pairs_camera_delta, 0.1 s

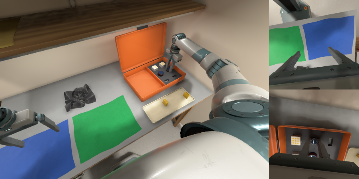R 286 -171 934, -1 61 79, 49 69 -53, 31. L -418 206 491, 0 61 79, -88 37 -29, 128. Base. Head -28 52. Camera 1474, 0 -61 -79

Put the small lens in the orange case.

R: position x=+0 y=+0 z=+0 grip=+12 | L: position x=+0 y=+0 z=+0 | base forward=+0 left=+0 turn_left=+0.0
